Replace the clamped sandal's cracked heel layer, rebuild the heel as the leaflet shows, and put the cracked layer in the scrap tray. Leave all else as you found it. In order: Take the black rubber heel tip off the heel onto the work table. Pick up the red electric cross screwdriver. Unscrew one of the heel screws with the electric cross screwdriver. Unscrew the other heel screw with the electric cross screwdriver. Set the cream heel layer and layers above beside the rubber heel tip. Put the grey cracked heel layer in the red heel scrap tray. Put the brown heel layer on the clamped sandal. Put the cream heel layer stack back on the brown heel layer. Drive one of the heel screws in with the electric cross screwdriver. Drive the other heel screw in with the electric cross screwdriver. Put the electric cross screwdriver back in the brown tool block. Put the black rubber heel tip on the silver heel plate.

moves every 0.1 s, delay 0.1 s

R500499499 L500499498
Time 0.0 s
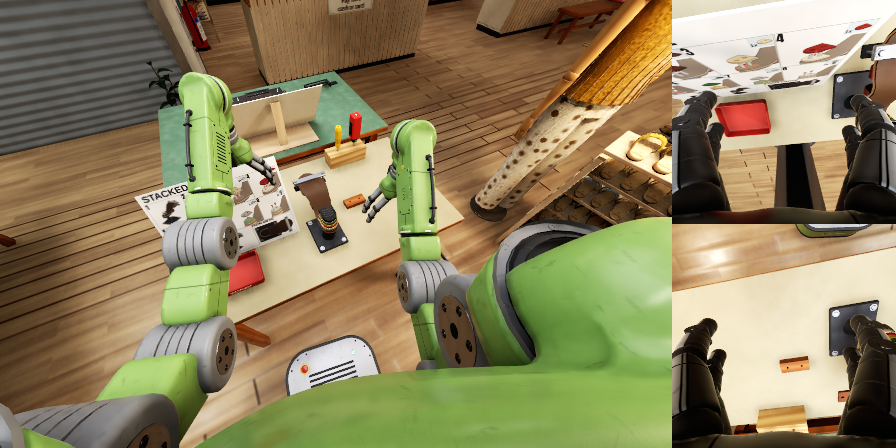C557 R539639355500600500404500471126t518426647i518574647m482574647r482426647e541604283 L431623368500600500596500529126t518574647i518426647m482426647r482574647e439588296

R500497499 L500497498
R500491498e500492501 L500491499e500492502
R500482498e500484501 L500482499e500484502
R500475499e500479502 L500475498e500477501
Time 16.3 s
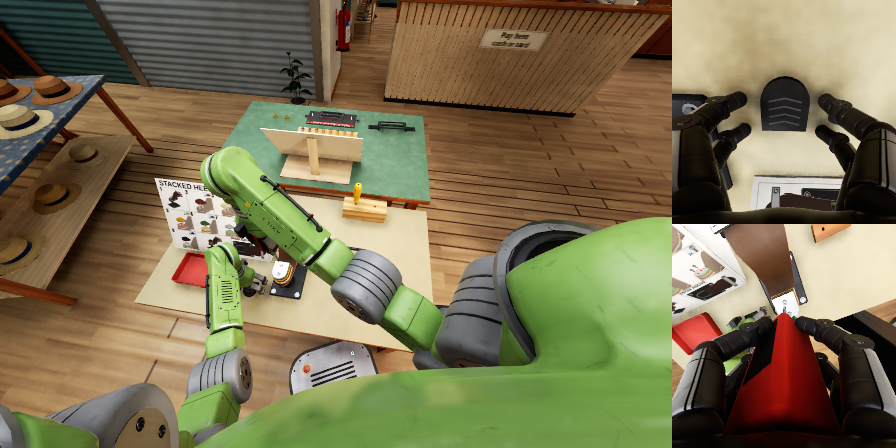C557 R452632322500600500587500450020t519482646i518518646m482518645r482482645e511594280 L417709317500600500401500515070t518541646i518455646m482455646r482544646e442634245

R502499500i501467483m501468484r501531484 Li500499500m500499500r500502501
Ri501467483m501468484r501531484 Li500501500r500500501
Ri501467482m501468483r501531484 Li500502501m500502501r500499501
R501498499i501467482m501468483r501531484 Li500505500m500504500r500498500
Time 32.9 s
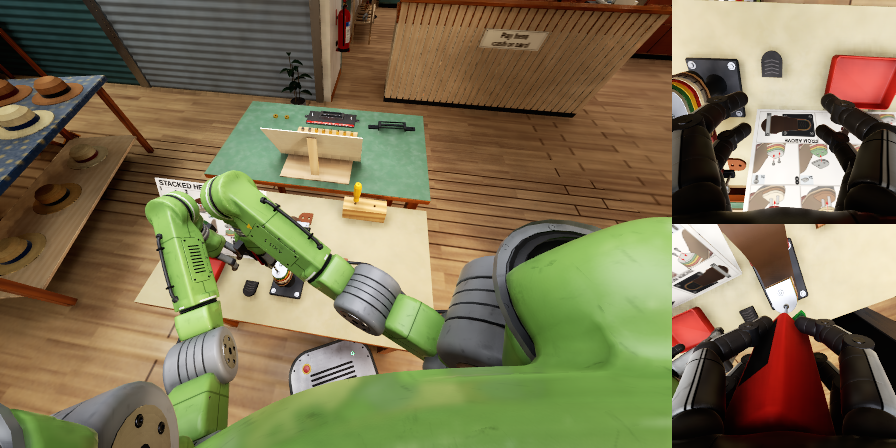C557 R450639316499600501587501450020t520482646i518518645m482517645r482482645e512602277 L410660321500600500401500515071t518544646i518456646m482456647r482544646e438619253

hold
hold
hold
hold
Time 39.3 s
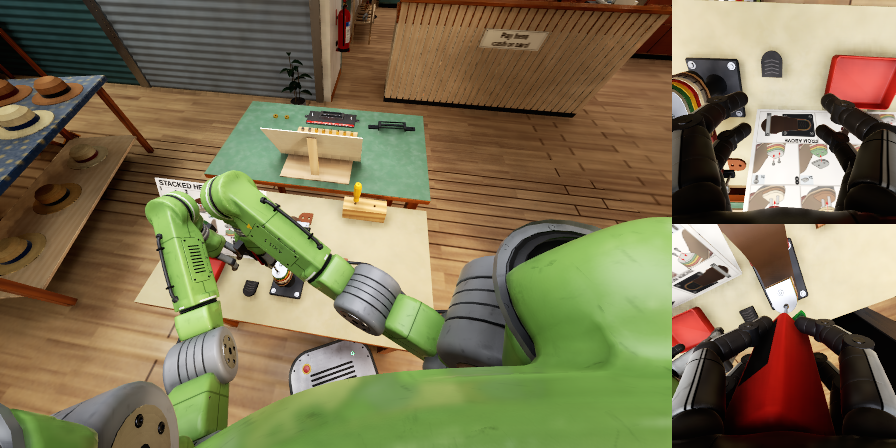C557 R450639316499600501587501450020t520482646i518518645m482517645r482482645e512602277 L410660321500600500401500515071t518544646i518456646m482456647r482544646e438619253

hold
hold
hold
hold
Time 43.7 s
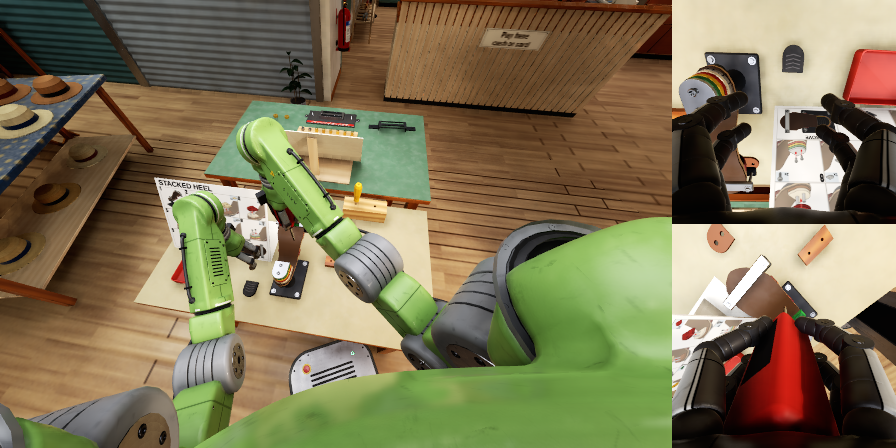C557 R463630343500600499559499419020t520482646i518518645m482517645r482482645e513595289 L426660322499600500401499515071t518544646i518456646m482456647r482544646e442620250

R517497533501519500500e502490518 L551506500e506501499
R516498532501518500500e502490518 L548510499e510505496
R515498531501517500500 L540520497
R514497528501516501500e502491518 L529527496e503511498
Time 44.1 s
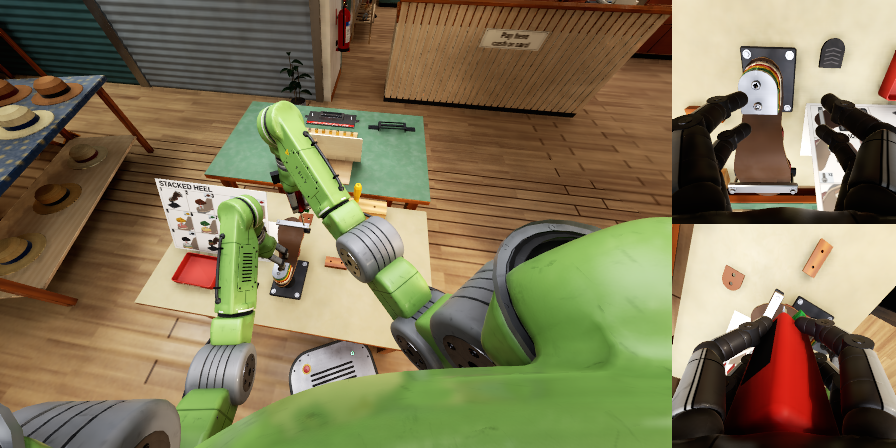C557 R470631357500600499535499406020t520482646i518518645m482517645r482482645e513592297 L446665322499600500401499515071t518544646i518456646m482456647r482544646e447622248

R511496522501513501500 L515529497
R508497514501509500500 L505527497
R504498506501507500500 L501523498
R501498500501508500500 L500517499
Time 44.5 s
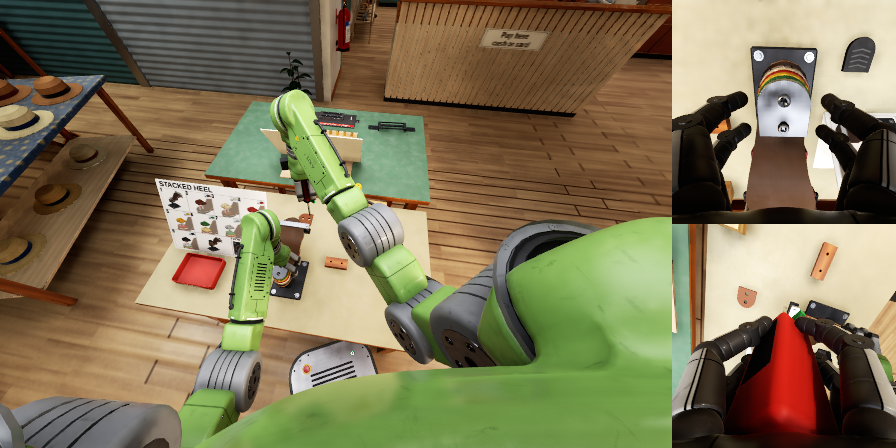C557 R474631366500600500518500402020t520482646i518518645m482517645r482482645e514590302 L452677321500600499401500515071t518544646i518456646m482456647r482544646e448628246

R500499498501510500500 L499510498
R500499498500513500500e499501501 Le500508501
R501498499500516500500
R501498499500517500500e500496500
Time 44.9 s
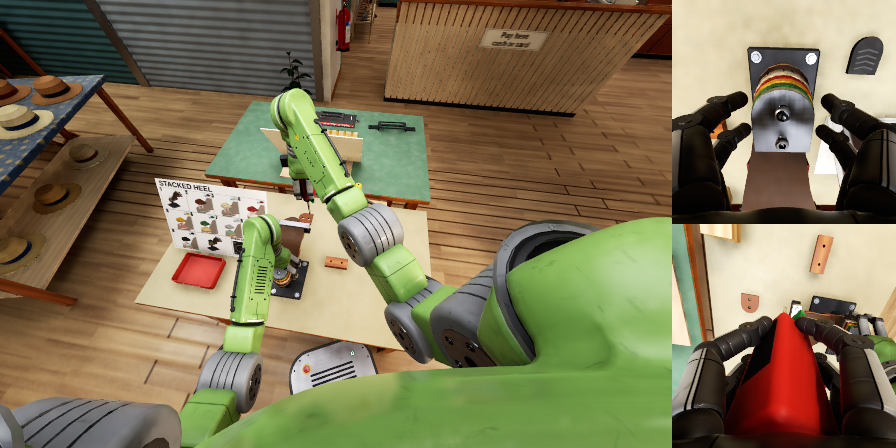C557 R474629366500600500498500400020t520482646i518518645m482517645r482482645e514589303 L452680321500600500401500515071t518544646i518456646m482456647r482544646e448630245

R500498499500516500500
R501499498500516500500
R501498498500517500500 L501500499
R501498499500517500500e500499502
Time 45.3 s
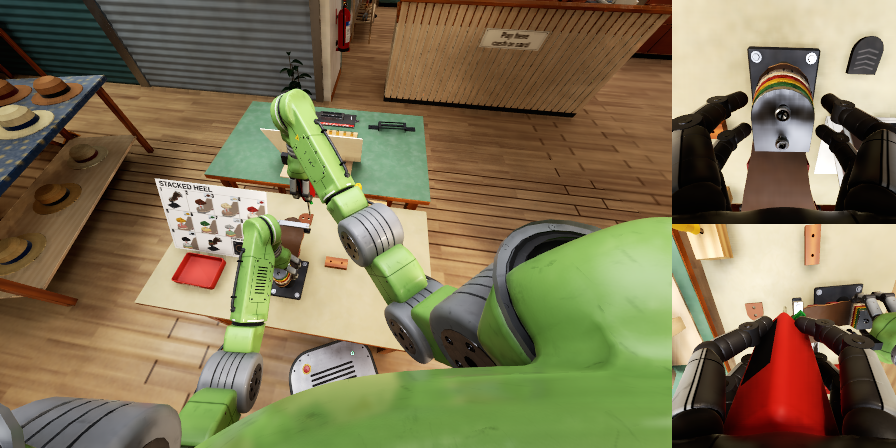C557 R474630366500600500476500403020t520482646i518518645m482517645r482482645e514590303 L452681321500600500401500515071t518544646i518456646m482456647r482544646e448631245

R500498499500516500500
R500499499500514500500
R500499498500511500500e500500502
R500498498500507500500 Le500502502
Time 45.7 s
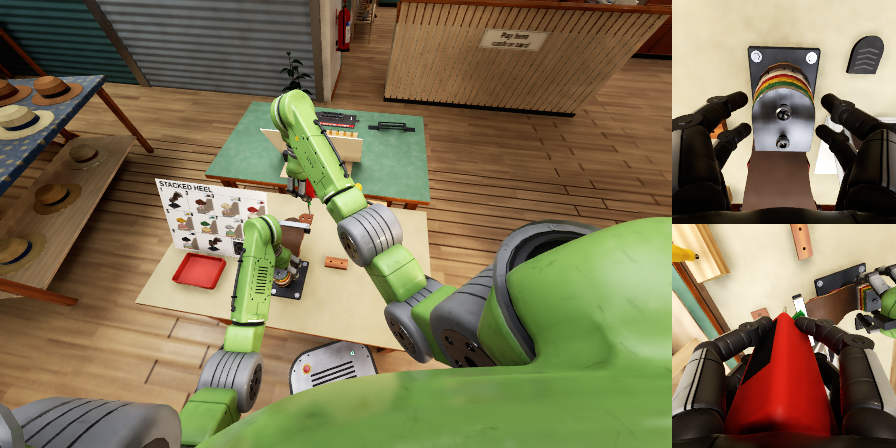C557 R474631366500600500454500411020t520482646i518518645m482517645r482482645e514591303 L452681321500600500401500515071t518544646i518456646m482456647r482544646e448631245

R501498498500503500500e500498501
Re500498500
hold
hold
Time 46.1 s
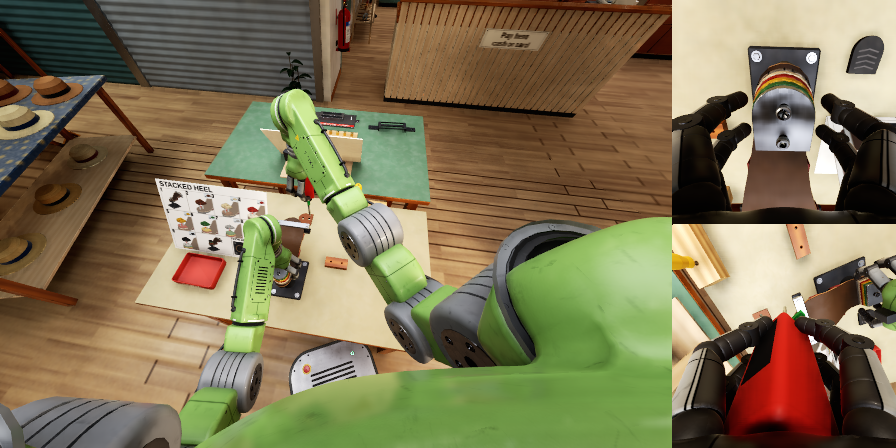C557 R474631366500600500451500413020t520482646i518518645m482517645r482482645e514590303 L452681321500600500401500515071t518544646i518456646m482456647r482544646e448631245

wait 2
R500498499 L500499498
hold
L500499498
hold
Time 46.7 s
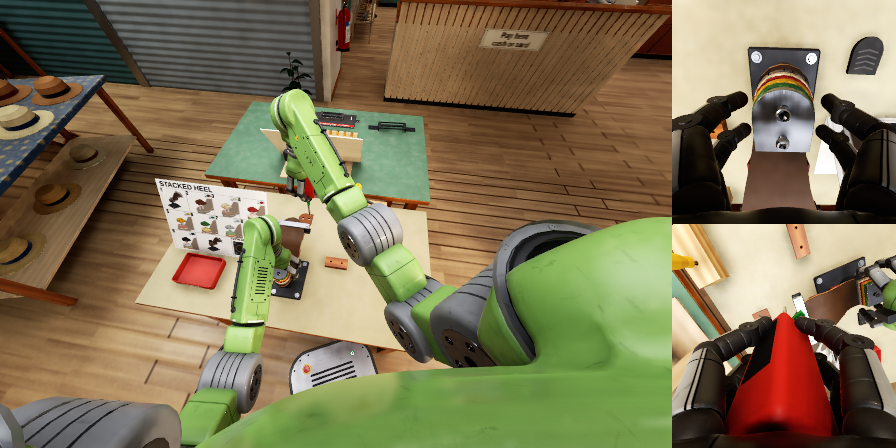C557 R474631366500600500451500413020t520482646i518518645m482517645r482482645e514590303 L452681321500600500401500515071t518544646i518456646m482456647r482544646e448631245

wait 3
L501499499t500497500i500503500m500503500r500497500
Lt500491500i500509500m500508500r500492500
Lt500488500i500512500m500512500r500488500
Lt500499500i500503500m500503500r500497500
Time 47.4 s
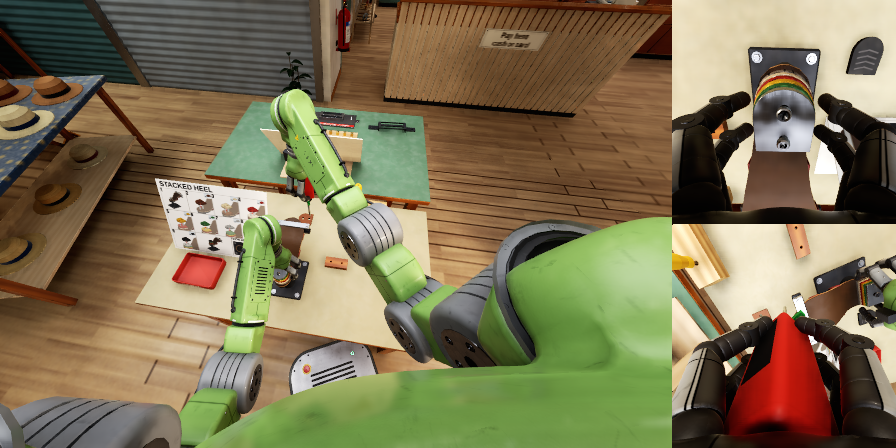C557 R474631366500600500451500413020t520482646i518518645m482517645r482482645e514590303 L452681321500600500401500515061t518538647i518461646m482461647r482539647e448631245

Lt500493499i500510499m500511499r500489499
Lt500487497i500518496m500518496r500482496
L500498499t500482496i500525494m500525494r500475494
L500492499
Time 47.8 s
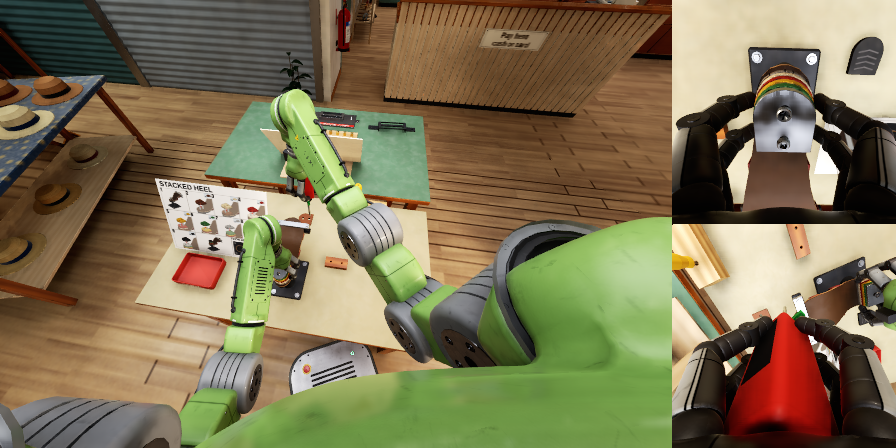C557 R474631366500600500451500413020t520482646i518518645m482517645r482482645e514590303 L452681321500600500401500515051t518534646i518466646m482466646r482534646e448631245

L500486499
L501482499
R500498498 L501481499
L501482499
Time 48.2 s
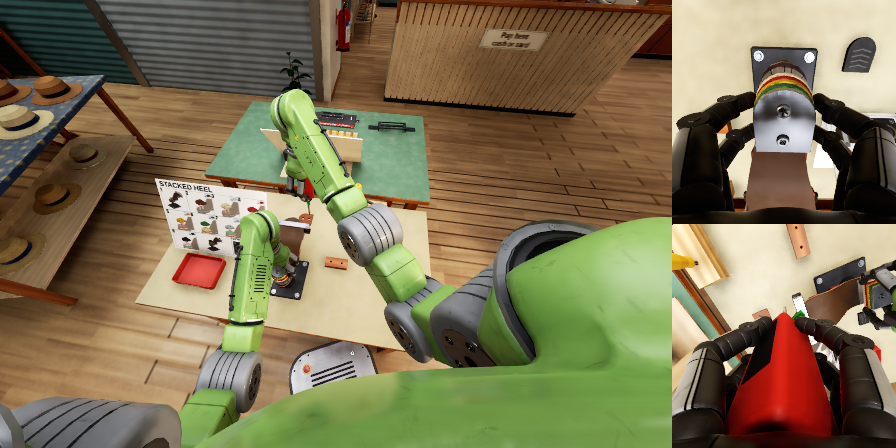C557 R474631366500600500451500413020t520482646i518518645m482517645r482482645e514590303 L452675321500600500401500515050t519533646i518467646m482466646r482534646e448629245

L500484499
L500489499
hold
hold
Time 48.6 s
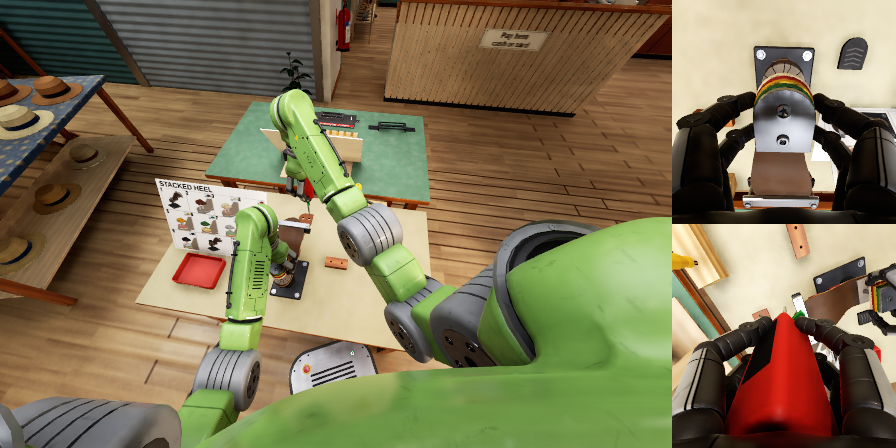C557 R474631366500600500451500413020t520482646i518518645m482517645r482482645e514590303 L452670321500600500401500515050t519533646i518467646m482466646r482534646e448627246

hold
L500497499
L499494499
L495491499
L489489499
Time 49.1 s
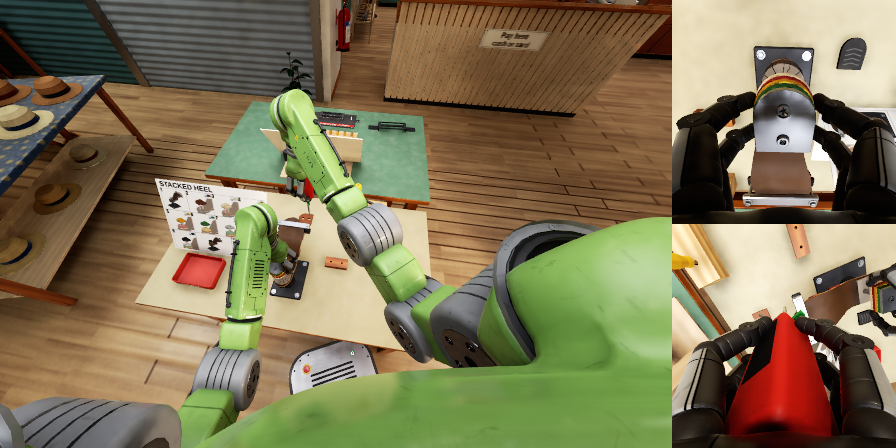C557 R474631366500600500451500413020t520482646i518518645m482517645r482482645e514590303 L452669321500600500401500515050t519533646i518467646m482466646r482534646e448626246

L480490499
L472493500
L466499501
L464506501
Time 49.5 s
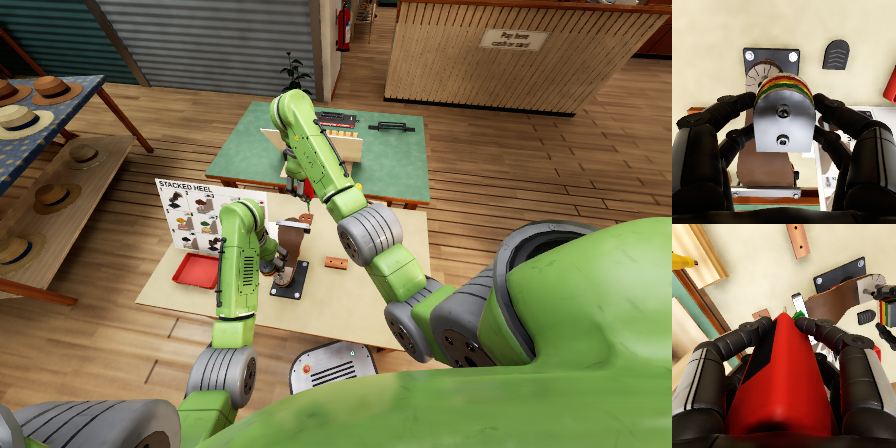C557 R474631366500600500451500413020t520482646i518518645m482517645r482482645e513590303 L442665321500600500401500515050t519533646i518467646m482466646r482534646e446624247

L465513501
L469520500
L473526500
L477531500
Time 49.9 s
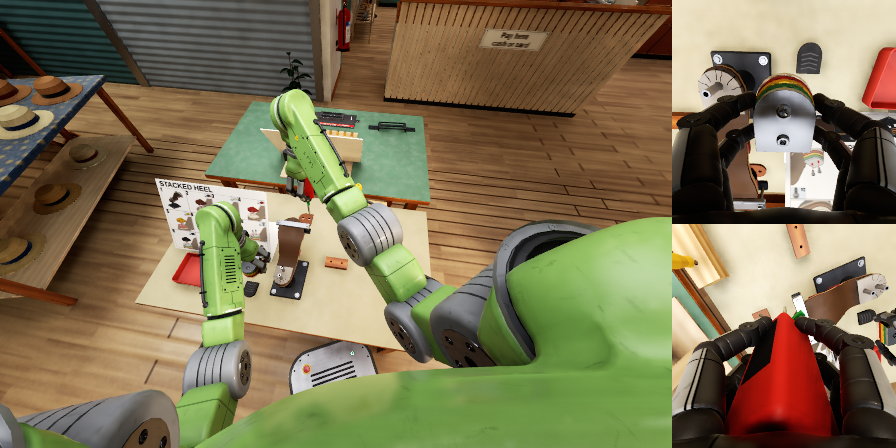C557 R474631366500600500451500413020t520482646i518518645m482517645r482482645e514590303 L429671322501600500401501515050t519533646i518467646m482466646r482534646e444626248

L482532500
R501498499500501500500 L486531499
L491526499
L495520499
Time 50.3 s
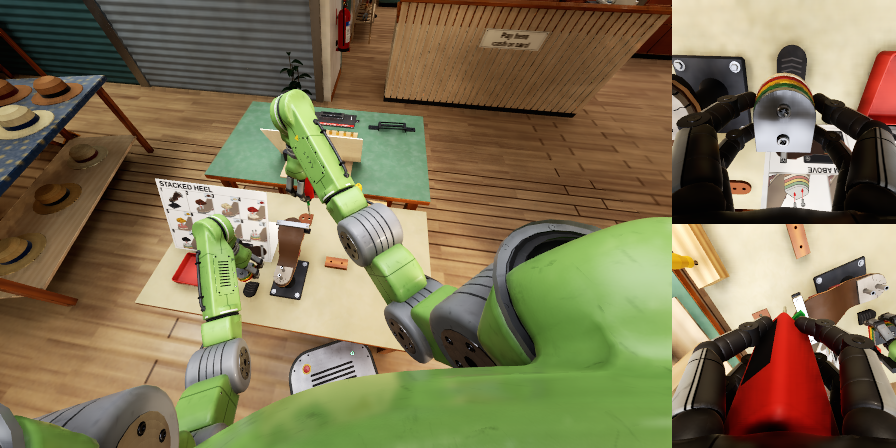C557 R474631366500600500450500413020t520482646i518518645m482517645r482482645e514590303 L420685322500600499401501515050t519533646i518467646m482466646r482534646e442631249

L498512499
L500506499
hold
L501500499
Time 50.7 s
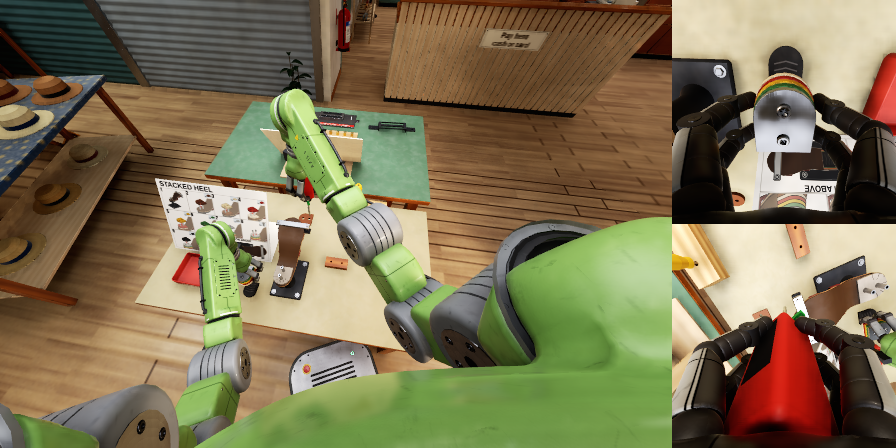C557 R474631366500600500450500413020t520482646i518518645m482517645r482482645e514590303 L418692322500600500401500515050t519533646i518467646m482466646r482534646e441633249

hold
hold
L500507494
L498518489
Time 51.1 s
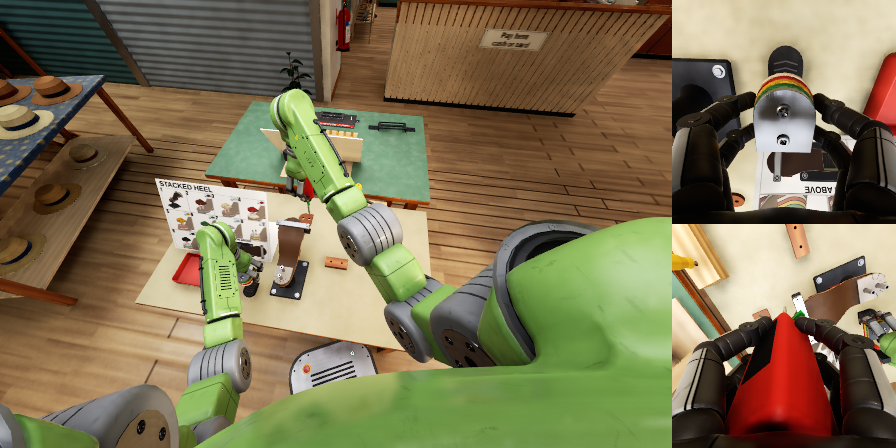C557 R474631366500600500450500413020t520482646i518518645m482517645r482482645e514590303 L418692322500600500401500515050t519533646i518467646m482466646r482534646e441633249

L497527485
L497531484
L499527489
L500519495
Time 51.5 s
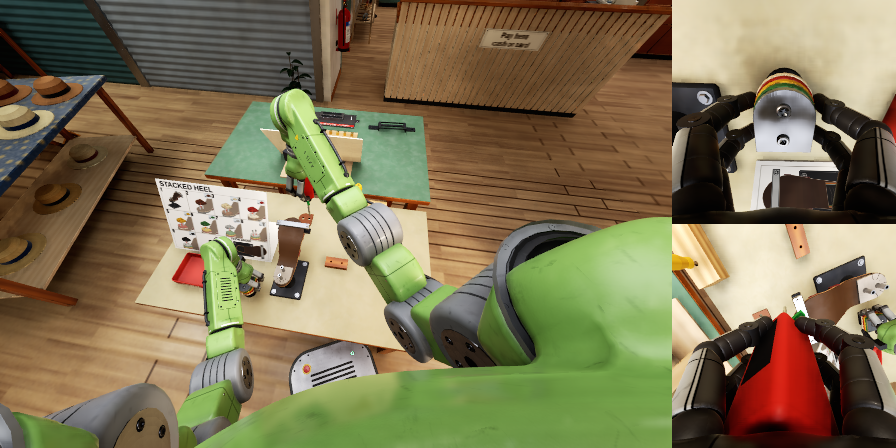C557 R474631366500600500450500413020t520482646i518518645m482517645r482482645e514590303 L417705317500600499401500515050t519533646i518467646m482466646r482534646e442636244

L500508499
L500502499t500489498i500517496m500518496r500483496
L501500499t500496499i500506499m500506499r500494499
Lt500501500i500499500m500499500r500501500
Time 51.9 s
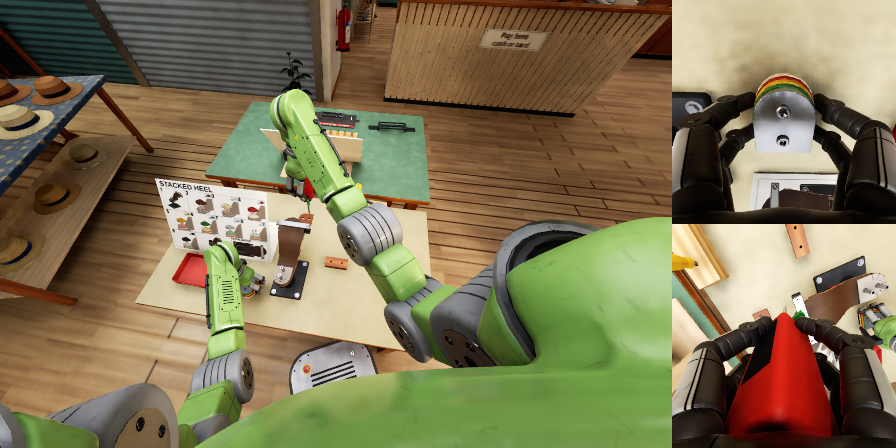C557 R474631366500600500450500413020t520482646i518518645m482517645r482482645e513590303 L416708316500600500401500515051t519534646i518466646m482466646r482534646e442637244

Lt500501500i500499500r500501500
Lt500502500i500498500m500498500r500501500
Lt500502500i500498500m500498500r500502500
Lt500506500i500494500m500494500r500505500
Lt500508500i500492500m500492500r500509500
Lr500507500
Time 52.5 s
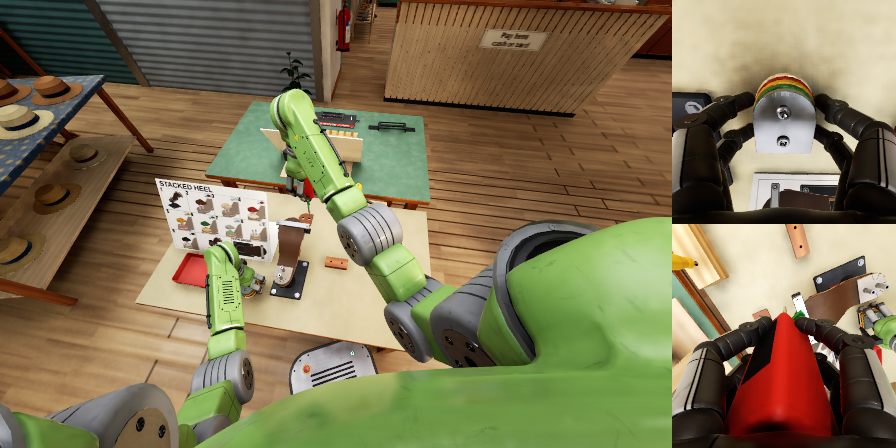C557 R474631366500600500450500413020t520482646i518518645m482517645r482482645e514590303 L417708316500600500401500515058t519537646i518463646m482463646r482537646e442637244

hold
hold
hold
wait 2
L500490499
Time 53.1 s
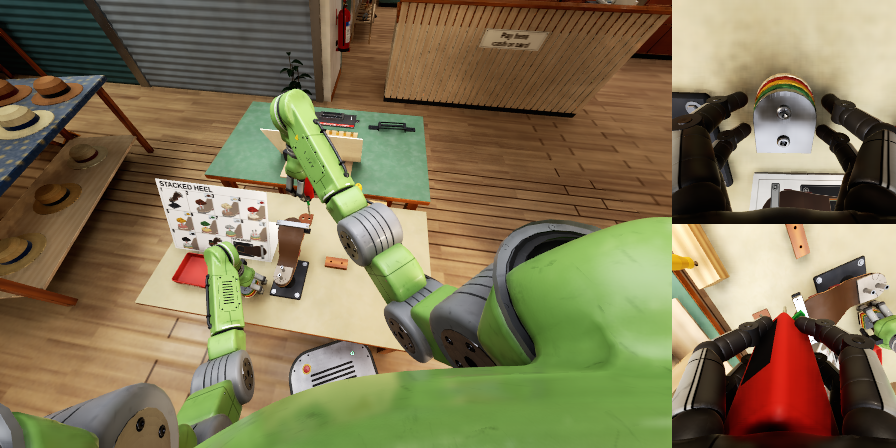C557 R474631366500600500450500413020t520482646i518518645m482517645r482482645e514590303 L417708316500600500401500515071t519544646i518456646m482456646r482544646e442637244

L500480499
L501471499
L502466499
L503464500
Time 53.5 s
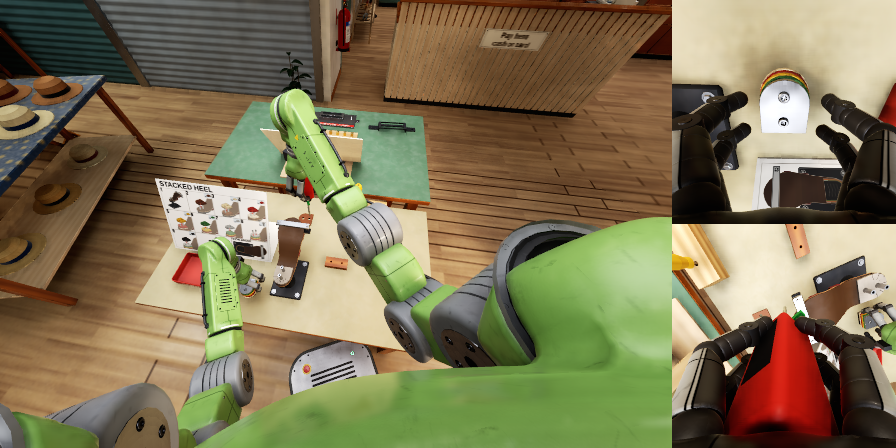C557 R474631366500600500450500413020t520482646i518518645m482517645r482482645e514590303 L417697316500600500401500515071t519544646i518456646m482456646r482544646e443635243

L506464500
L511461501
L517457501
L522456502
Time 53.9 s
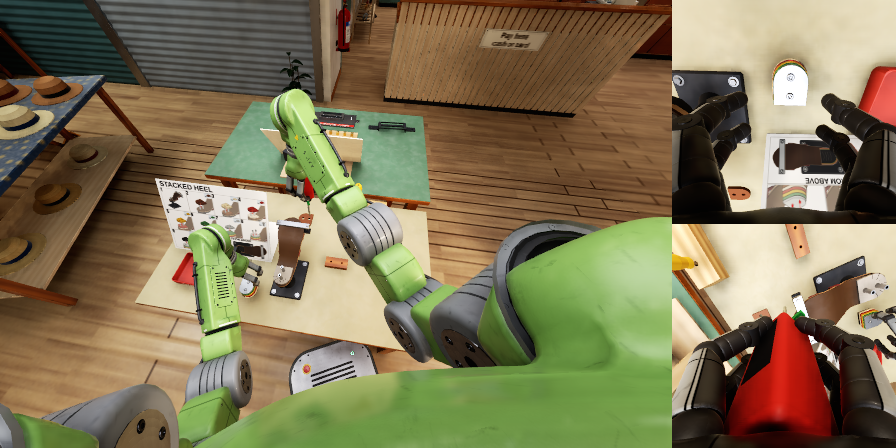C557 R474631366500600500450500413020t520482646i518518645m482517645r482482645e514590303 L420683317500600501401500515072t519544646i518456646m482456646r482544646e443632243

L528459503
L536466504
L543476505
L548488505
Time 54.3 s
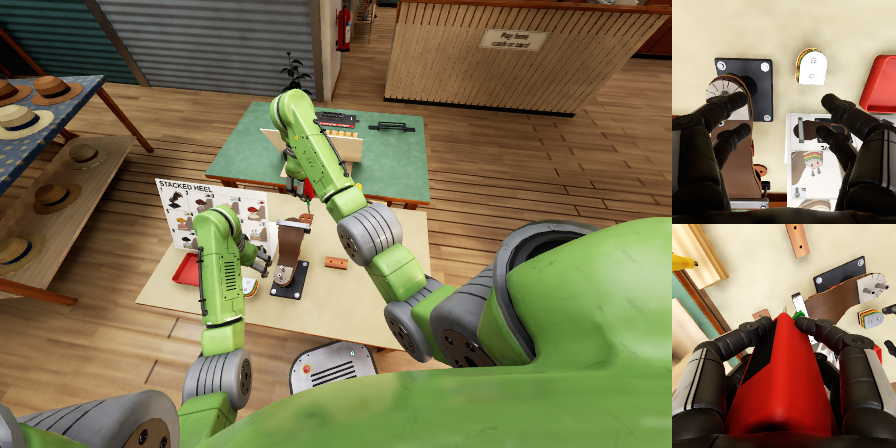C557 R474631366500600500450500413020t520482646i518518645m482517645r482482645e514590303 L433667319499600501401499515072t519544646i518456646m482456646r482544646e445626245

L548500505
L537516504
L524529503
L512531501
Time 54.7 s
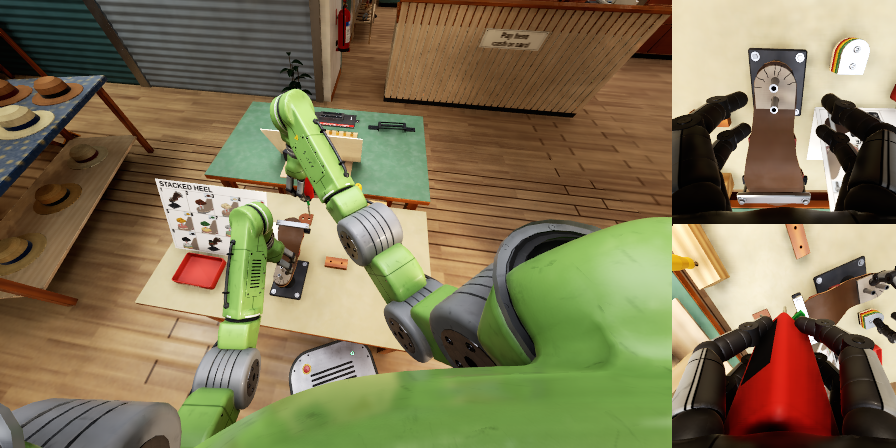C557 R474631366500600500450500413020t520482646i518518645m482517645r482482645e513590303 L450670321499600500401499515072t519544646i518456646m482456646r482544646e448627247

L504527499501500499500
L500523498
L500518498
L500510499
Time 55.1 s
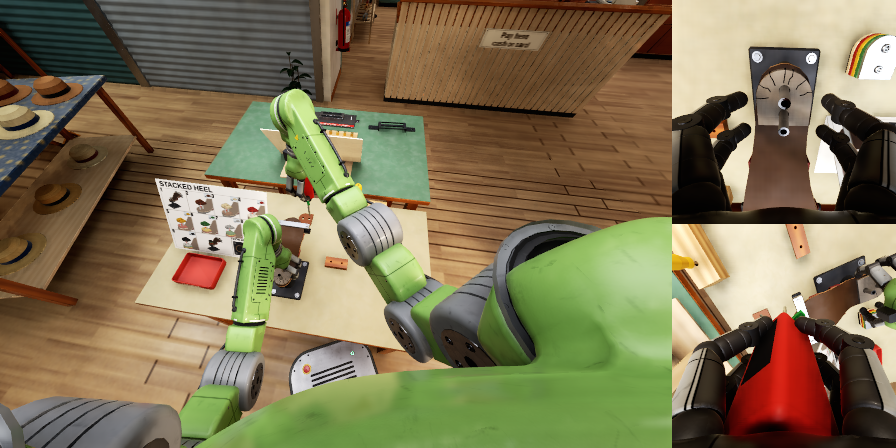C557 R474631366500600500450500413020t520482646i518518645m482517645r482482645e514590303 L452681321500600500401500515072t519544646i518456646m482456646r482544646e448633245

hold
L501500499
hold
hold
hold
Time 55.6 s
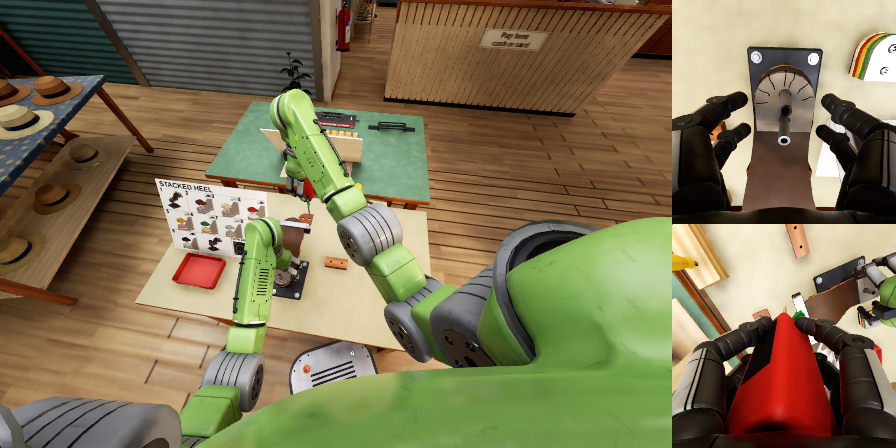C557 R474631366500600500450500413020t520482646i518518645m482517645r482482645e513590303 L452683321500600500401500515072t519544646i518456646m482456646r482544646e448634245

hold
L500499499t500497500i500503500m500503500r500497500
Lt500491500i500509500m500509500r500491500
Lt500495500i500504500m500504500r500496500
Lt500495500i500507500m500507500r500493500
Lt500495499i500508499m500509499r500492499
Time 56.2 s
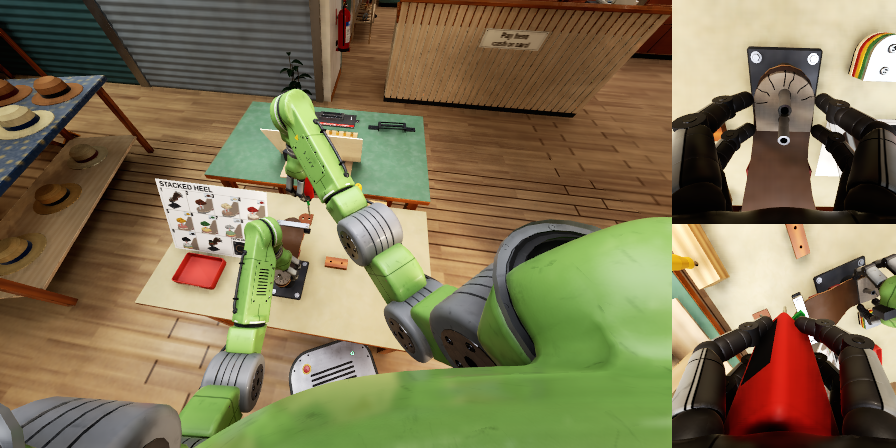C557 R474631366500600500450500413020t520482646i518518645m482517645r482482645e513590303 L452683321500600500401500515060t519538646i518462646m482461646r482538646e448634245

hold
Lt500494500i500509499m500510499r500491499
Rt499521490i500467483m500468483 Lt500493500i500511499m500511499r500490499
Lt500492499i500512498m500512498r500489498
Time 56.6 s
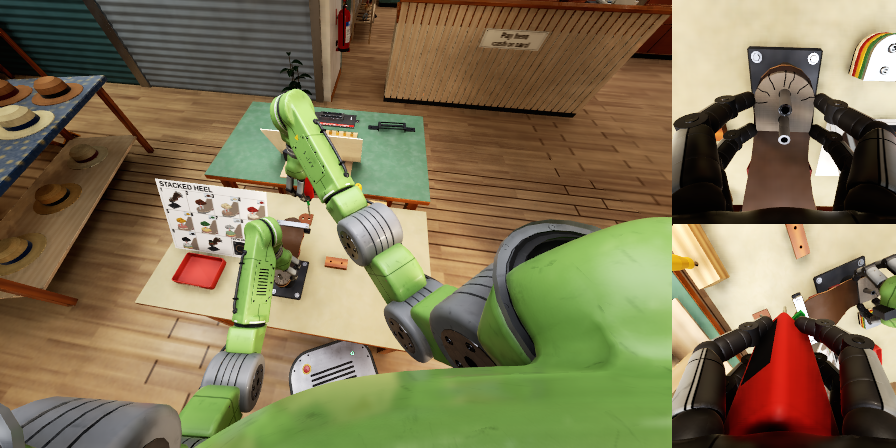C557 R474631366500600500450500413020t520482646i518518645m482517645r482482645e513590303 L452683321500600500401500515055t519535646i518465646m482464646r482535646e448634245

Lt500491499i500513498m500513498r500487498
Lt500491498i500514497m500514498
L500499499
L500496499
L500491499
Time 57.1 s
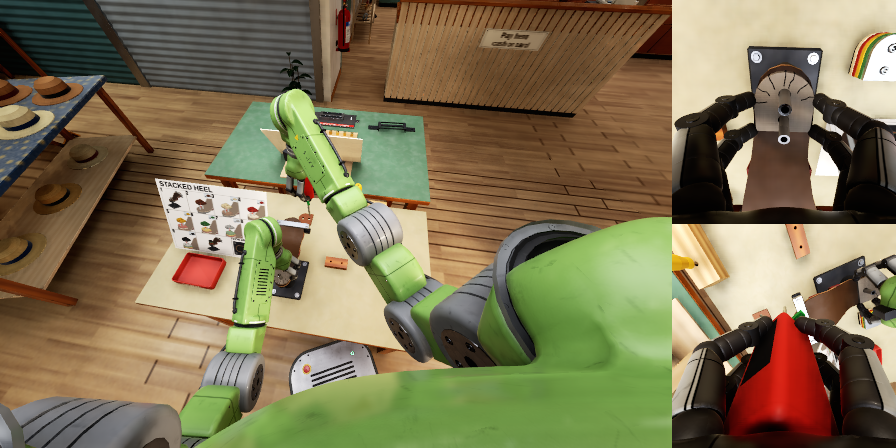C557 R474631366500600500450500413020t520482646i518518645m482517645r482482645e513590303 L452683321500600500401500515054t519535646i518465646m482464646r482535646e448634245

L500485499
L501482499
L501482498
L500483498
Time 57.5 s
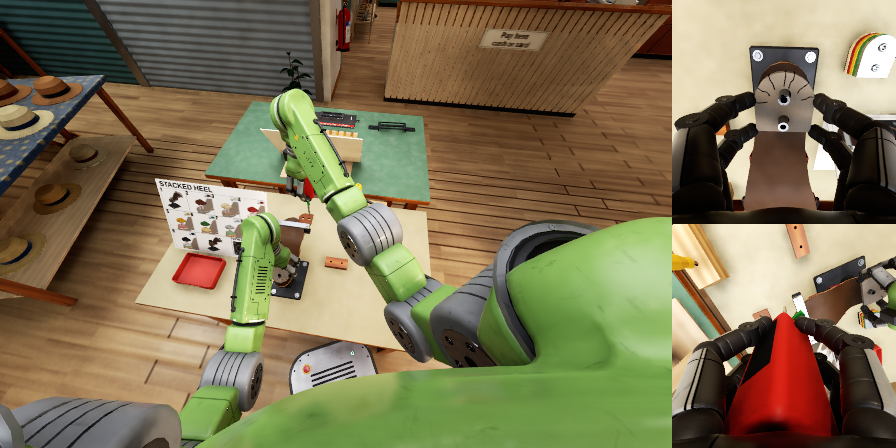C557 R474631366500600500450500413020t520482646i518518645m482517645r482482645e513590303 L452677321500600500401500515054t519535646i518465646m482465646r482535646e448631246

L500485499
L500491499
hold
L501499499
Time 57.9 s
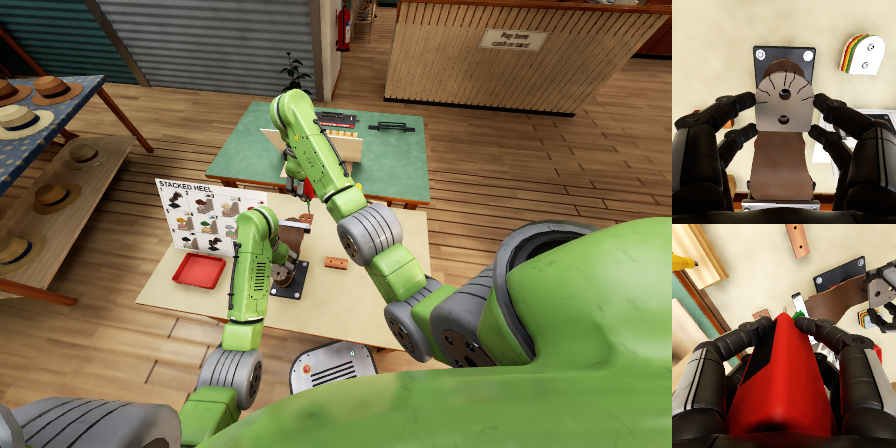C557 R474631366500600500450500413020t520482646i518518645m482517645r482482645e513590303 L452672321500600500401500515053t519535646i518465646m482465646r482535646e448630246

hold
hold
L500499499
L500497499
L500489499
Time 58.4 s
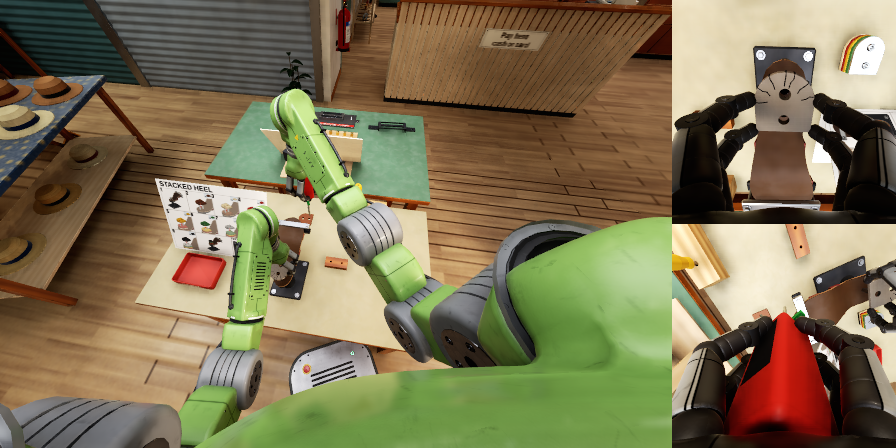C557 R474631366500600500450500413020t520482646i518518645m482517645r482482645e513590303 L452671321500600500401500515053t519535646i518465646m482465646r482535646e448630246

L496481499
L480482501
L463489502
L451497504
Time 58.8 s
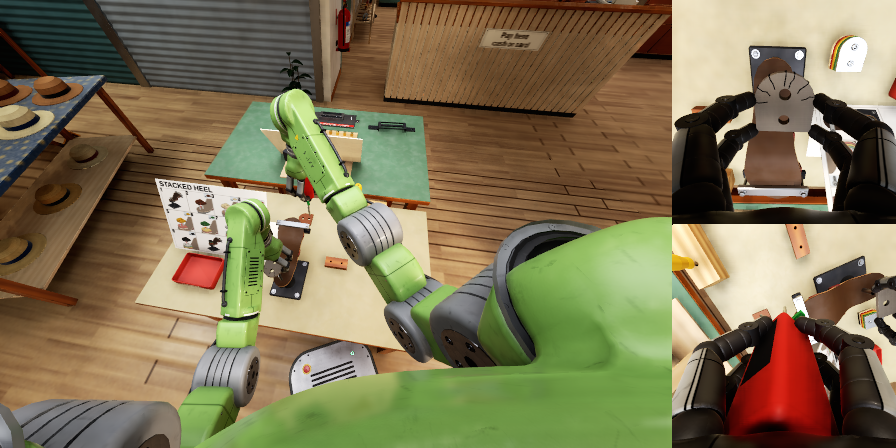C557 R474631366500600500450500413020t520482646i518518645m482517645r482482645e513590303 L446665322500600500401500515053t519535646i518465646m482465646r482535646e447626247

L447503504
L447509504e487498510
L449514504e486500511
L450518504e485502511
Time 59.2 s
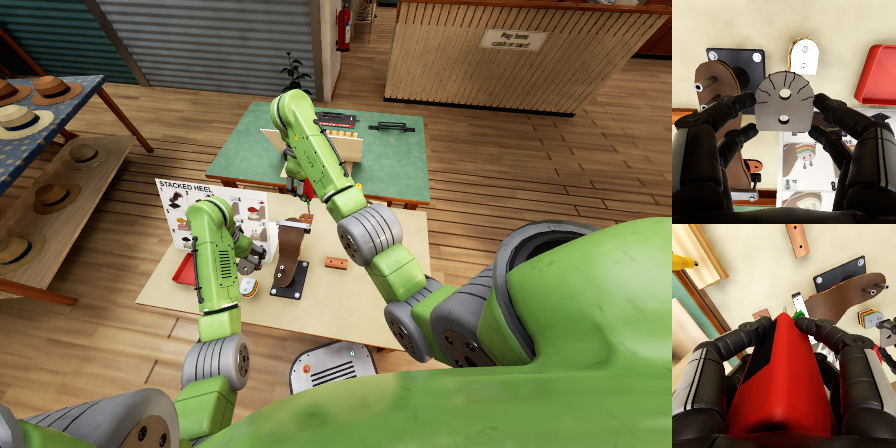C557 R474631366500600500450500413020t520482646i518518645m482517645r482482645e514590303 L424668324501600500401501515054t519535646i518465646m482465646r482535646e443625251

L451520503
R501498498 L451520504
L451521504
L451521504501501501500
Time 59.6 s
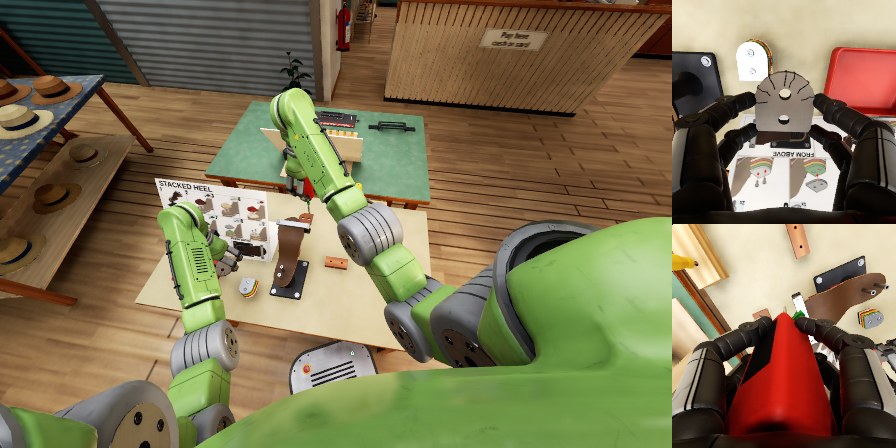C557 R474630366500600500450500413020t520482646i518518645m482517645r482482645e514590303 L402676326501600500401501515054t519535646i518465646m482465646r482535646e435625256

L451521504
L452521504
L452520504
L453520504
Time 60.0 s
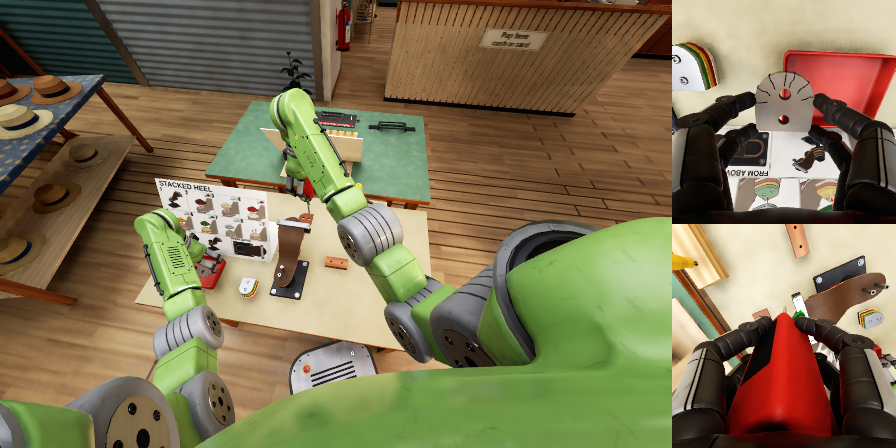C557 R474630366500600500450500413020t520482646i518518645m482517645r482482645e514590303 L381686328501600500401501516053t519535646i518465646m482465646r482535646e425625263

L456518504
L466514503
L478509502
L490504500
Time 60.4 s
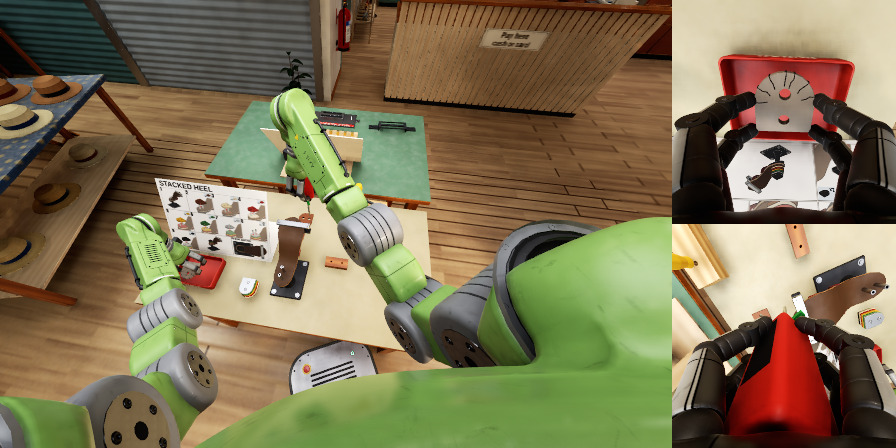C557 R474630366500600500450500413020t520482646i518518645m482517645r482482645e514590303 L363693329501600500401501516053t519535646i518465646m482465646r482535646e414620270

hold
hold
hold
hold
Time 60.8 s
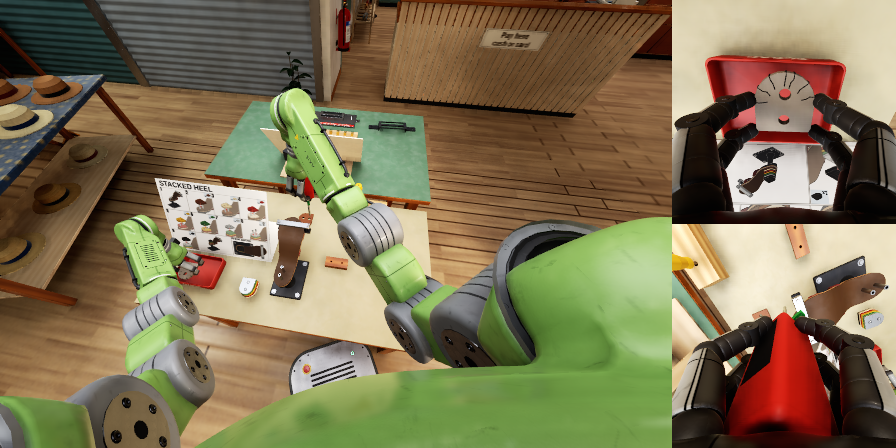C557 R474630366500600500450500413020t520482646i518518645m482517645r482482645e514590303 L362694329500600500401500516053t519535646i518465646m482465646r482535646e412619271

hold
hold
hold
hold
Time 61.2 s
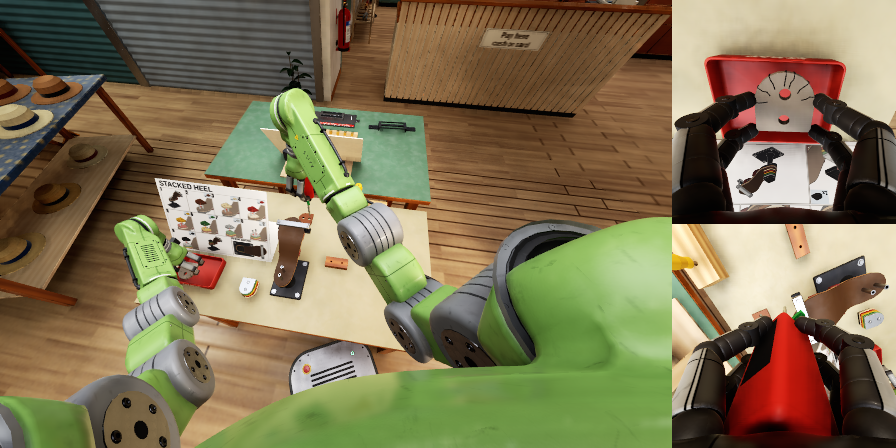C557 R474630366500600500450500413020t520482646i518518645m482517645r482482645e514590303 L362694329500600500401500516053t519535646i518465646m482465646r482535646e412619271

L507506505
L511514510
L509521509
L506525505
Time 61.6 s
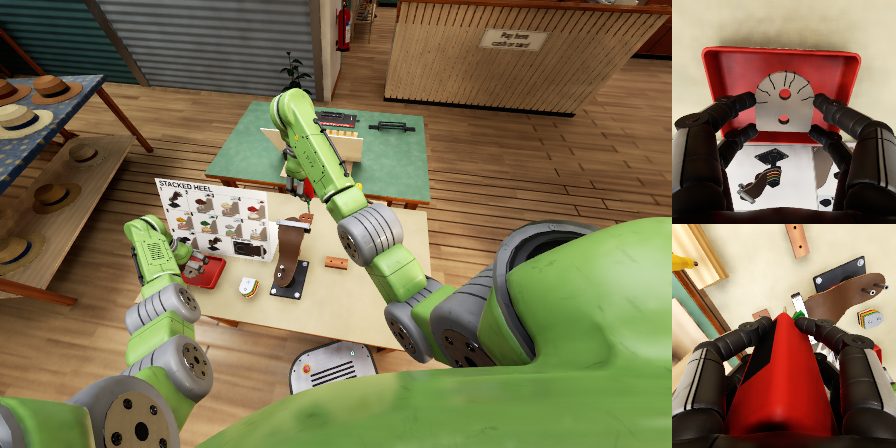C557 R474630366500600500450500413020t520482646i518518645m482517645r482482645e514590303 L364699332500600500401500516053t519535646i518465646m482465646r482535646e412619273

L504524502
L502518500t500493499i500510499m500510499r500490499
L501509498t500498500i500503500m500503500r500497500
Lt500501500i500499500m500499500r500501500
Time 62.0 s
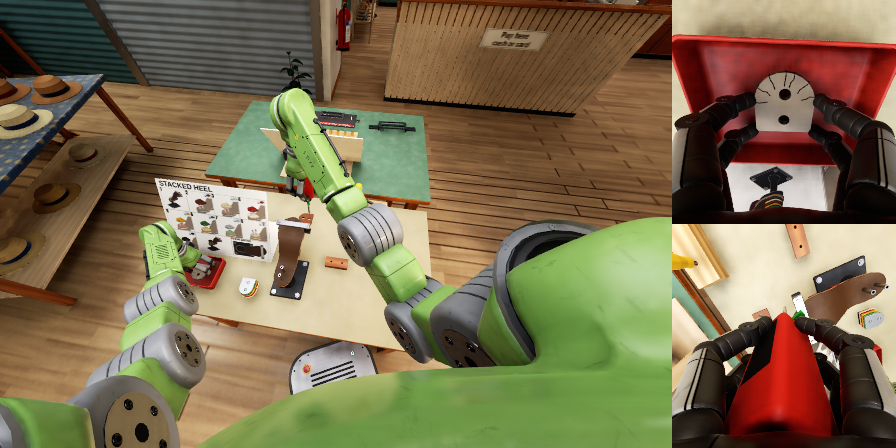C557 R474630366500600500450500413020t520482646i518518645m482517645r482482645e514590303 L365708333500600500401500516054t519535646i518465646m482464646r482535646e410618276

Lt500501500i500499500m500499500
Lt500502500i500498500m500498500r500502500
Lt500502500i500498500m500498500r500502500
Lt500504500i500496500m500496500r500504500
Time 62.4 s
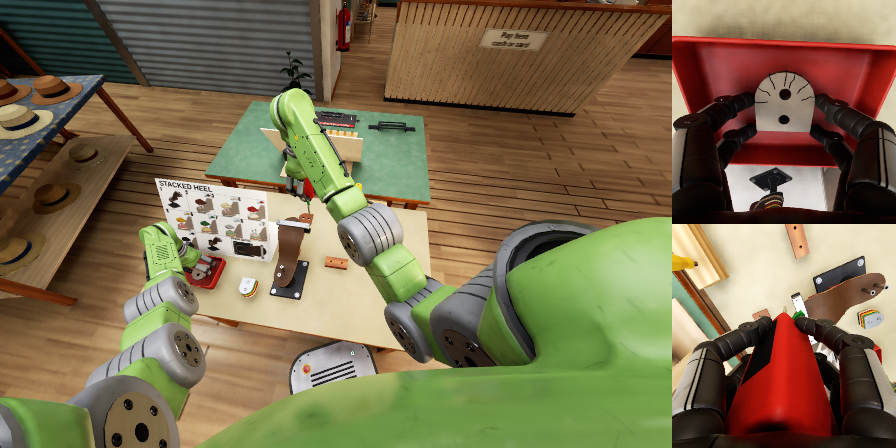C557 R474630366500600500450500413020t520482646i518518645m482517645r482482645e514590303 L365708334500600501401500516058t519537646i518464646m482463646r482537646e410618276

Lt500503500i500495500m500495500r500505500
Li500495500
Li500496500m500496500r500504500
Li500497500r500503500
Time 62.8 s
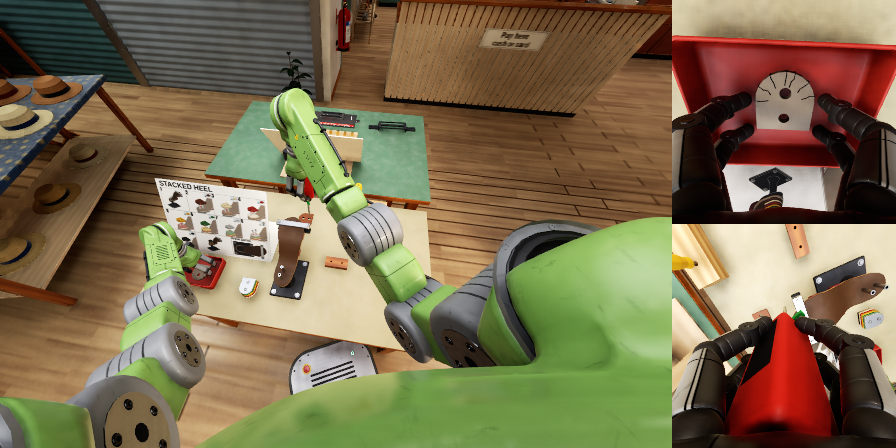C557 R474630366500600500450500413020t520482646i518518645m482517645r482482645e514590303 L365708333500600501401500516065t519541646i518460646m482459646r482540646e410618276

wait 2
L502491498
L502480499m500499500
L502470500i500501500m500501500r500499500
L503465499499502500500t500501500i500500501m500501500r500500501
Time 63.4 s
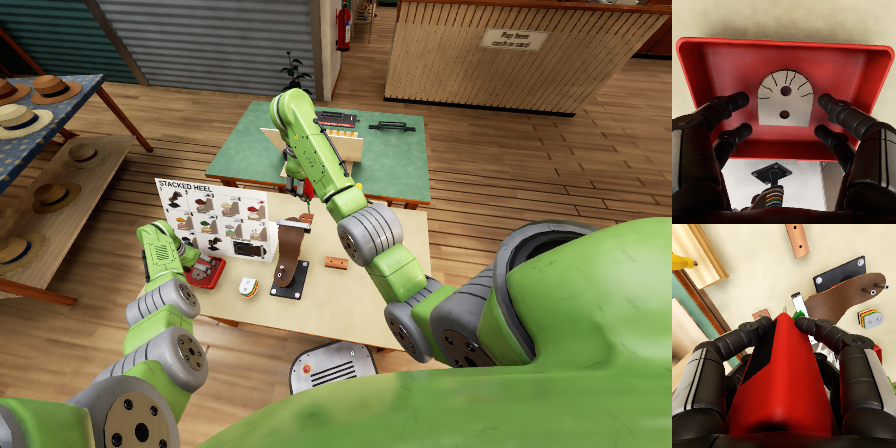C557 R474630366500600500450500413020t520482646i518518645m482517645r482482645e514590303 L365705333500600501401500516067t519541646i518458646m482457646r482542646e411619275

L504461499499505500500
L506459501500509500500
L509461502500513500500t500501500
L511462502499516500500
